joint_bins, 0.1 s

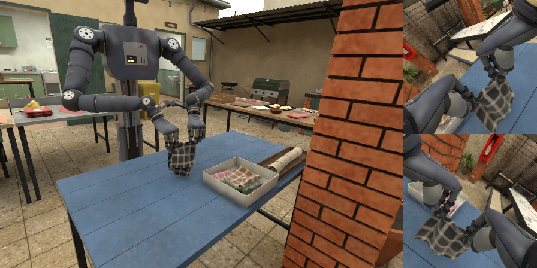R joints 35 20 -66 95 10 -57 56, 522 22 179, 7 17 -98, 95 28 12, 0, tips 16 36 125, 22 49 125, 3 52 124, -13 47 122, -28 49 109. L joints 28 40 -58 104 17 -50 51, 517 117 179, 9 -16 -98, -96 23 -12, 0, tips 16 -38 124, 22 -52 126, 5 -51 124, -13 -47 122, -28 -49 109. Torso joints 915. Base. Camera 1284 -370 529, -77 55 -32, 56 82 4

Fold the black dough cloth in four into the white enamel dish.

126 123 130 127 120 121 135 0 128 128 128 128 128 128 128 128 128 128 128 128 128 128 128 135 130 124 121 142 138 114 0 128 128 128 128 128 128 128 128 128 128 128 128 128 128 128 128 128 128 128
